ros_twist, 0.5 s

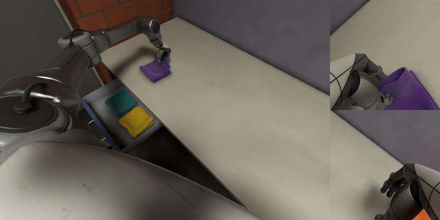R 373 -591 1003, 0 0 -100, 91 -41 0, 46, tips 14 20 134, 25 82 135, 6 82 135, -11 82 131. L 730 339 865, -25 12 -96, -86 42 28, 8, tips 17 -40 133, 25 -64 134, 6 -64 135, -11 -63 132. Base. Head 25 58. Camera 117 28 1430, 48 22 -85, 42 -91 0

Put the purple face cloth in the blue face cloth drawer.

right_twist: {linear: {x: 0.000, y: 0.000, z: 0.000}, angular: {x: 0.00, y: 0.00, z: 0.00}}
right_gripper: {position: 0.045}
right_thumb: {thumb_x: 0.000, thumb_y: 0.000, thumb_z: 0.000}
right_index: {index_x: 0.000, index_y: 0.000, index_z: 0.000}
right_middle: {middle_x: 0.000, middle_y: 0.000, middle_z: 0.000}
right_ring: {ring_x: 0.000, ring_y: 0.000, ring_z: 0.000}
left_twist: {linear: {x: 0.014, y: -0.008, z: 0.001}, angular: {x: 0.00, y: 0.00, z: 0.00}}
left_gripper: {position: 0.027}
left_thumb: {thumb_x: -0.004, thumb_y: 0.023, thumb_z: 0.001}
left_index: {index_x: 0.000, index_y: -0.019, index_z: 0.001}
left_middle: {middle_x: 0.000, middle_y: -0.017, middle_z: 0.001}
left_ring: {ring_x: 0.000, ring_y: -0.019, ring_z: 0.000}
cmd_vel: {linear: {x: 0.000, y: 0.000}, angular: {z: 0.000}}
head: {pan: 0.00, tilt: 0.00}
